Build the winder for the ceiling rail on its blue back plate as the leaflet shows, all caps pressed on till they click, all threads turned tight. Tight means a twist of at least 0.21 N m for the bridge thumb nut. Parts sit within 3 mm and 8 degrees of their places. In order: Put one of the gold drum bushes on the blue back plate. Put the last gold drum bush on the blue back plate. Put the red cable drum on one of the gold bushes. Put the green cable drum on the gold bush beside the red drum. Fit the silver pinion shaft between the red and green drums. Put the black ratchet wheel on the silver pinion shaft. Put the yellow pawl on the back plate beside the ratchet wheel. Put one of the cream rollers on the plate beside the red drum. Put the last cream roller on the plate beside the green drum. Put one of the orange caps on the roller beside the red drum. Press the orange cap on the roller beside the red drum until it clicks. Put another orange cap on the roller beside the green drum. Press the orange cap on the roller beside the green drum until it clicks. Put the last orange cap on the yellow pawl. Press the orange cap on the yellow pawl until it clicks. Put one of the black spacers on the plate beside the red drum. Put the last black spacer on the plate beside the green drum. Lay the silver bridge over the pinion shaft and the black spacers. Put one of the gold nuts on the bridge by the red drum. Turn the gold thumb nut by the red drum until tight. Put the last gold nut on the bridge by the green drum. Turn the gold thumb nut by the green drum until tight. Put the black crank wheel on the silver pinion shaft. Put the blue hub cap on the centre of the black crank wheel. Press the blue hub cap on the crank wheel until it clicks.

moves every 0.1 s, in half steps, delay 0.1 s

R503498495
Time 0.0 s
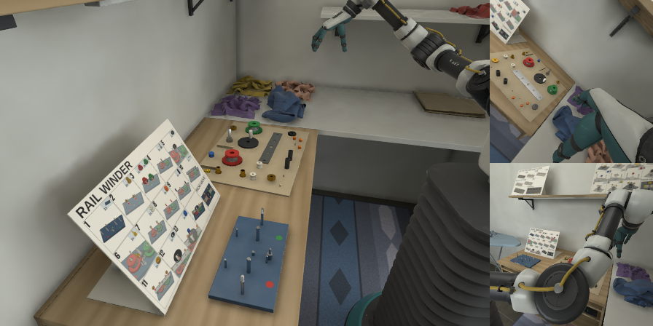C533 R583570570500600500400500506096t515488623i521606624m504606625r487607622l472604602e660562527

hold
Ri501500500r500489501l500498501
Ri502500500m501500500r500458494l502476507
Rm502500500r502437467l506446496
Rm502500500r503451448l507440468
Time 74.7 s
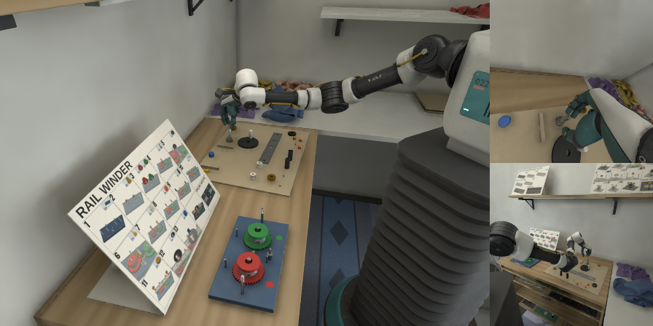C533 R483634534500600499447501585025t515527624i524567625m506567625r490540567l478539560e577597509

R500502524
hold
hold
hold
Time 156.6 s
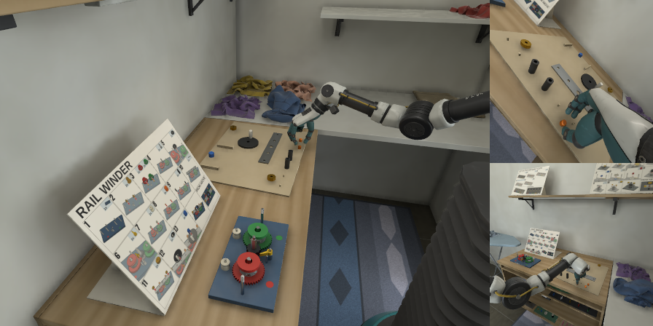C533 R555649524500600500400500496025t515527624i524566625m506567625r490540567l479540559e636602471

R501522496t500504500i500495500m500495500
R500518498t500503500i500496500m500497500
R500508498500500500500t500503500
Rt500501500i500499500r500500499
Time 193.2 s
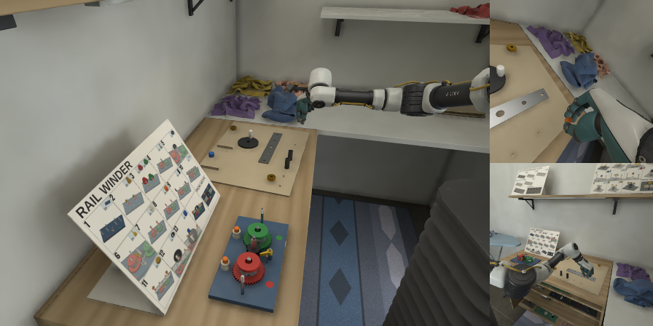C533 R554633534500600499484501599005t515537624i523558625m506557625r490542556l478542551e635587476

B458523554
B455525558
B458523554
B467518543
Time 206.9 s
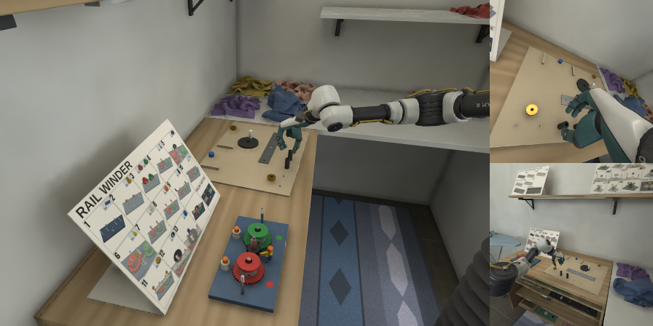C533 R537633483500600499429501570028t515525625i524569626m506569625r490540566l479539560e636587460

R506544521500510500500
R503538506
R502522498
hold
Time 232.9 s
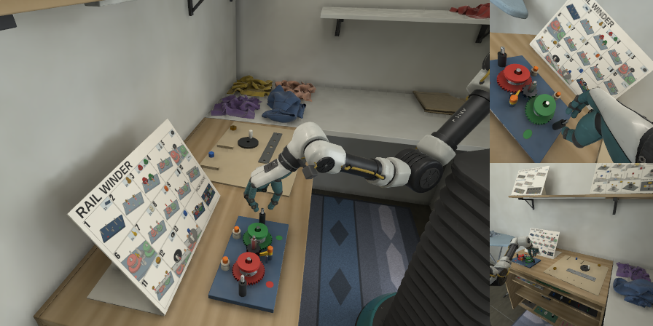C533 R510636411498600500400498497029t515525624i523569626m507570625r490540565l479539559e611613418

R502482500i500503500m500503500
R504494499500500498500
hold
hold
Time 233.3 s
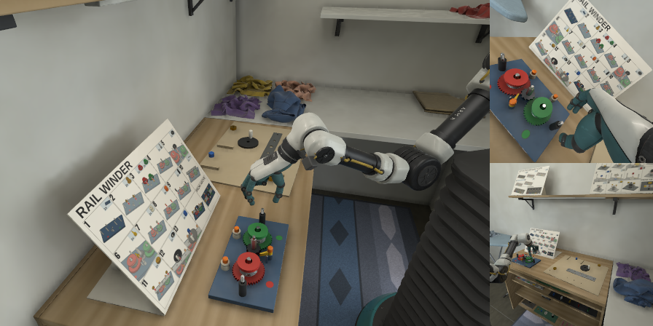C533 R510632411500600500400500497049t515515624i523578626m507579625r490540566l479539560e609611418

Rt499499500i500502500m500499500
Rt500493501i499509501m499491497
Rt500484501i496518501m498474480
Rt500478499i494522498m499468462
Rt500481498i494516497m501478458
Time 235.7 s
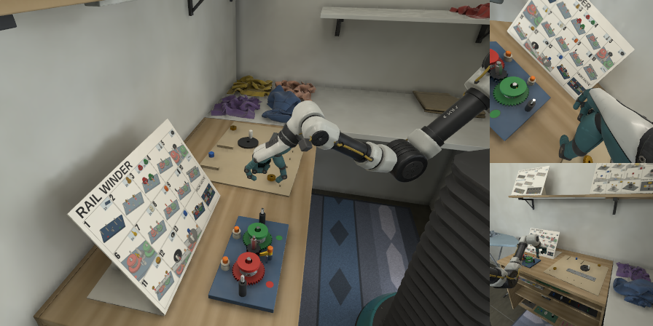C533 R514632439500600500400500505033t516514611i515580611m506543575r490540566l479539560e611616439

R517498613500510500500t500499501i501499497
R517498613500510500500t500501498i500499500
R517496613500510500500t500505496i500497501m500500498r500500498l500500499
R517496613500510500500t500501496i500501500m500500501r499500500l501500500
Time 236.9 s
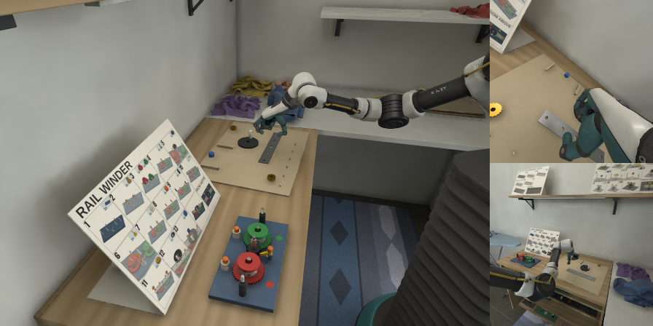C533 R523634511500600500404500527031t516515608i516579608m506543574r490540566l479539560e625601495

R514522585500508502500
R510550555
R507570525502502500500
R503568506502502500500
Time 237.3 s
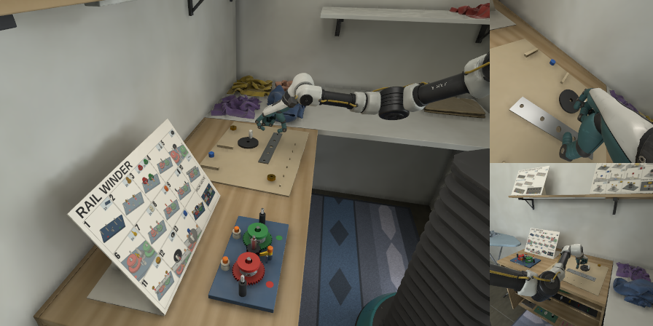C533 R524644525500600500405500531032t516515608i516579608m506543574r490540566l479539560e626600496

R502550498
R502526498
hold
hold
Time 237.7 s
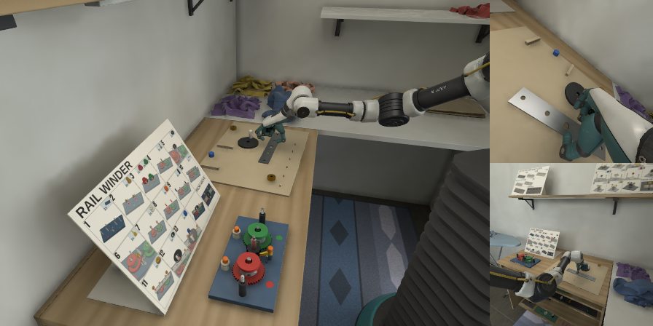C533 R524651525500600500405500531032t516515608i516579608m506543574r490540566l479539560e625602493

hold
hold
hold
R501494496
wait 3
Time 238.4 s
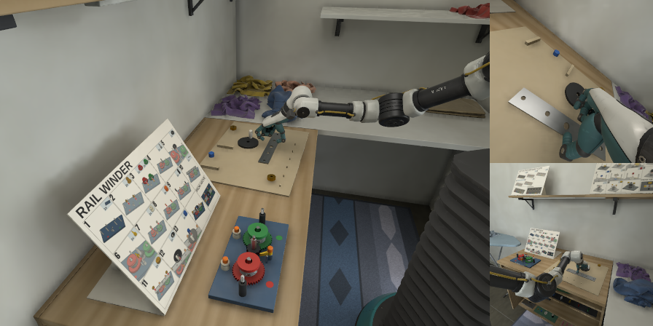C533 R524651524500600500405500531032t516515608i516579608m506543574r490540566l479539560e625602493

R506512499
R508528499
R508536499
R504530497
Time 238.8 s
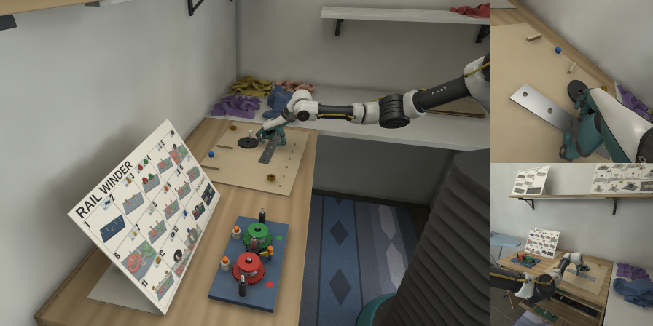C533 R525656525500600500405500531032t516515608i516579608m506543574r490540566l479539560e625604491

R502518498
R502504498
hold
Rt501504499i501495500
Rt501505499
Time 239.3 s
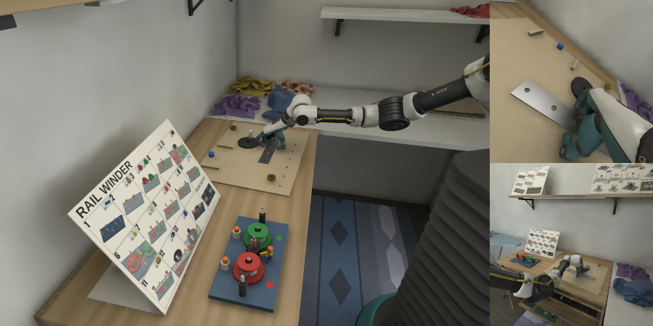C533 R525659524500600500405500531031t516515608i516579608m506543574r490540566l479539560e624605490

Ri500496499
Rt500505499i500494499
hold
Rt500501500i501495500
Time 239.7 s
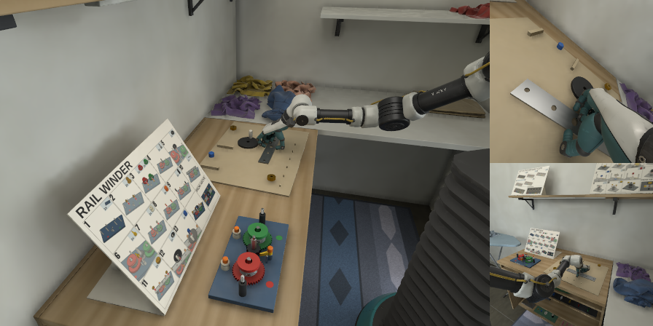C533 R525659524500600500405500531022t516520606i517572607m506543574r490540566l479539560e624605490

Rt500499500i500499500l500500499
Rt500502499i500497498m500500497r500500497l500500498
Rl501500497
Rt501504499i501496499m500500497r500500497
Rm500500497r500500497l501501497
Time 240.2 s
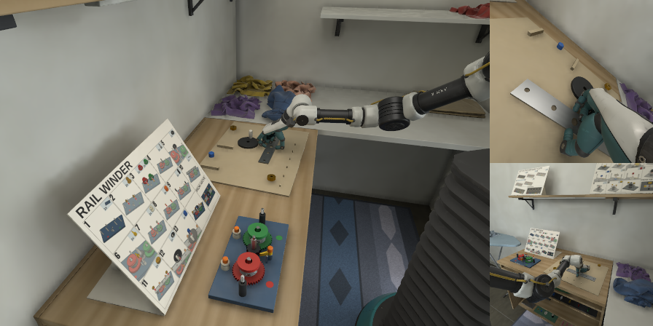C533 R525659524500600500405500531021t516521606i517572607m506544571r490540563l479539557e624605490

Rt500503499m500500497r500500497
Rm500500497r500500497l500500498
Rt500504499i500494499m500500497r500501497l500500498
R502498498t500506498i501492498m500500497l500501498
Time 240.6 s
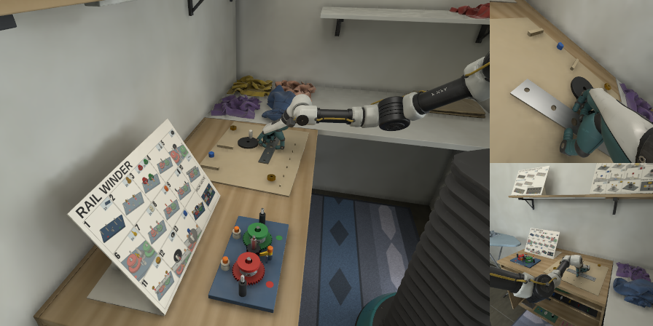C533 R525659524500600500405500531021t517521607i517571608m506544567r490540559l479540554e624605490

R502500498t500507498m501500497r500501498l500501498
Rr499501498
Rm500501498l500501498
hold
Rr500501499
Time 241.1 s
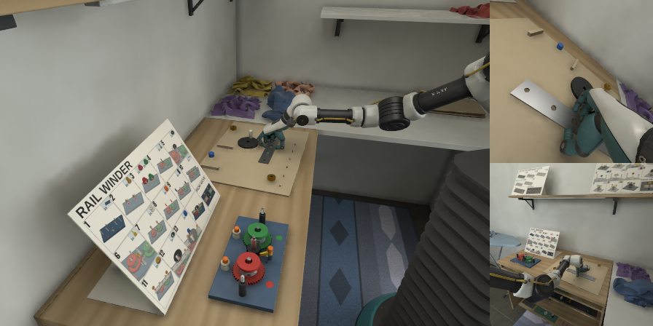C533 R525659524500600500405500531022t517521607i517571608m507544564r490542557l478541551e624605490

R502492498
R502480498
R502466498
R502452498
R504434497
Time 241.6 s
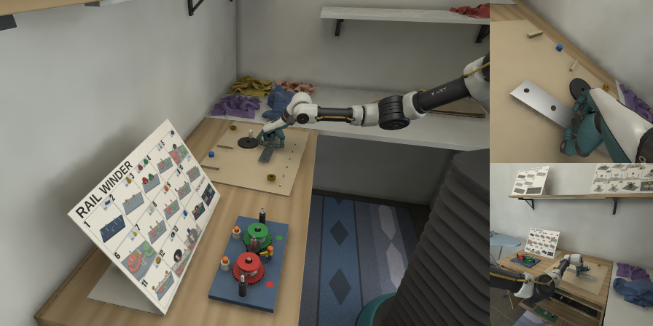C533 R525656524500600500405500531022t517521607i517571608m506545563r490542556l478541551e625604492

R504420499
R504416499
R504420497
R502434500
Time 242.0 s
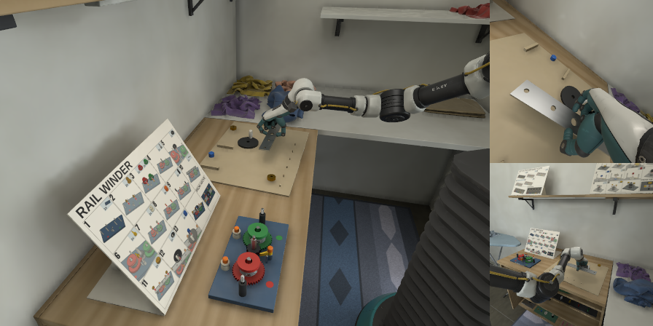C533 R525640524500600500405500531022t517521607i517571608m506545563r490542556l478541551e627598499

R502452500
R502472498
hold
hold
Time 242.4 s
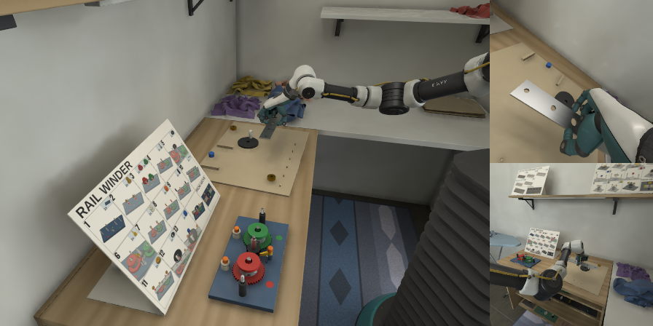C533 R525632524500600500405500531022t517521607i517571608m506545563r490542556l478541551e627595500

hold
hold
B503505500
B508515500
B514525500
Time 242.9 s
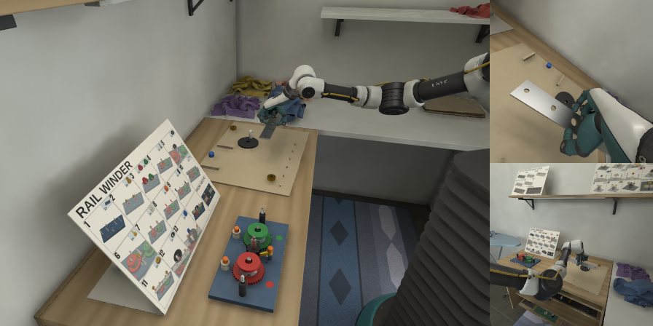C533 R525632524500600500405500531022t517521607i517571608m506545563r490542556l478541551e626595500

B519535500
R499494492 B524543499
B527549499
B530554499
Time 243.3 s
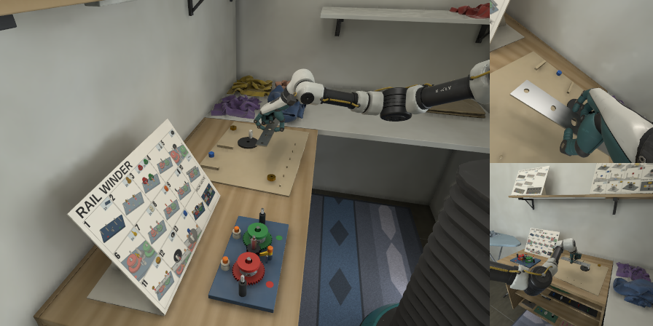C533 R520632505500600500405500531022t517521607i517571608m506545563r490542556l478541551e621595478

B531557500
B531557500
B531556500
B529553499
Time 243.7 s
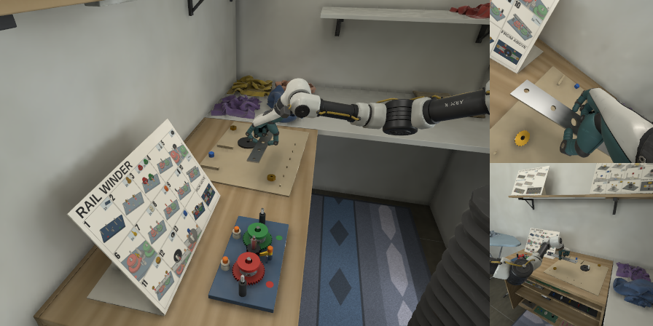C533 R513632482500600500405500531022t517521607i517571608m506545563r490542556l478541551e614595458

B526548499
B522541500
B518532500
B513522500
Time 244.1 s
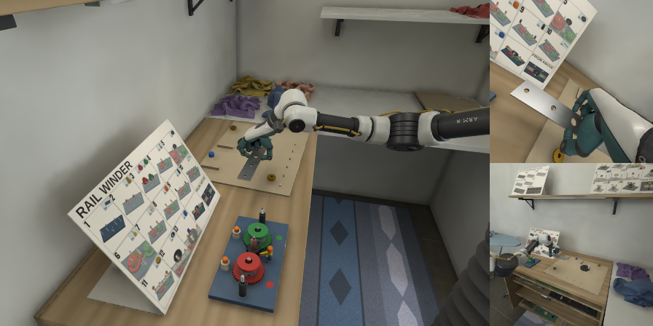C533 R505632457500600500405500532022t517521607i517571608m506545563r490542556l478541551e607595432

B506511500
hold
hold
hold
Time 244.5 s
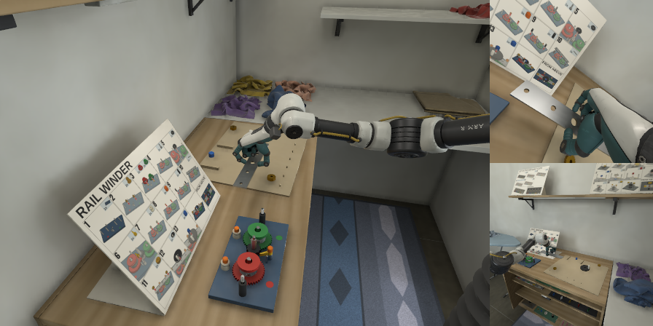C533 R504632453500600500405500532022t517521607i517571608m506545563r490542556l478541551e606595429

hold
hold
hold
hold
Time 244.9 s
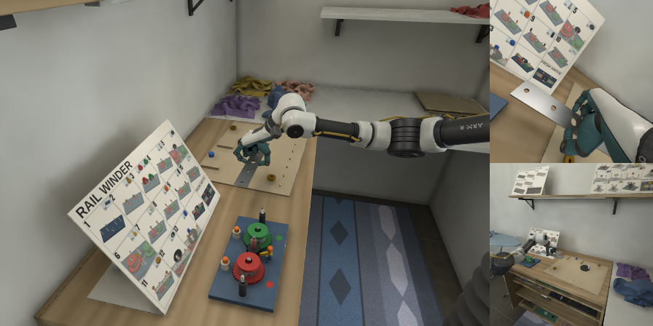C533 R504632453500600500405500532022t517521607i517571608m506545563r490542556l478541551e606595429

hold
hold
hold
R502494477
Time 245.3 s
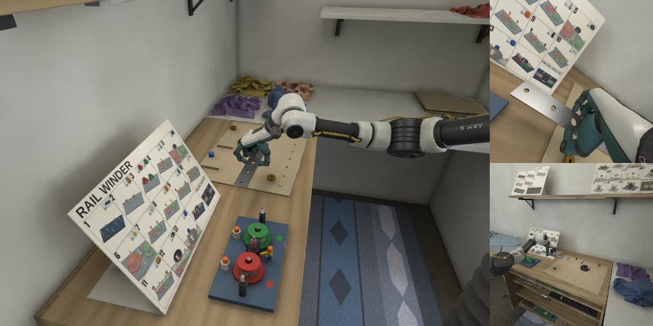C533 R504632453500600500405500532022t517521607i517571608m506545563r490542556l478541551e605595429

R502494453500498500500
R501496427
R499494409500498500500
R501496396500496500500
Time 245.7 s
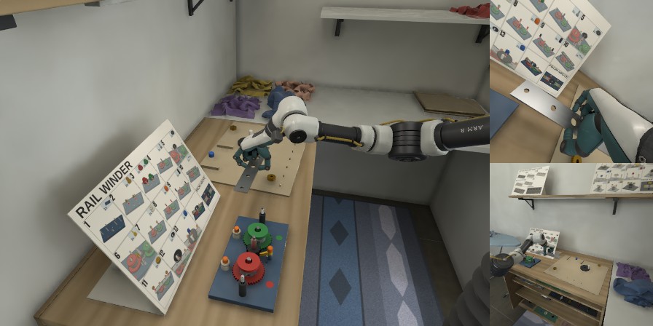C533 R504632445500600500405500531022t517521607i517571608m506545563r490542556l478541551e606598427

R500496392
R499496394498498500500
R499494394498496500500
R499496392
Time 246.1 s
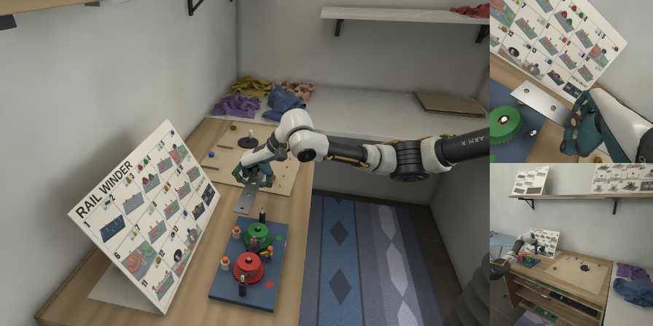C533 R503632420500600499404500529022t517521607i517571608m506545563r490542556l478541551e603610412

R499496392500496500500t501507498i501492497
R499494392
R501496394500496500500
R500504402
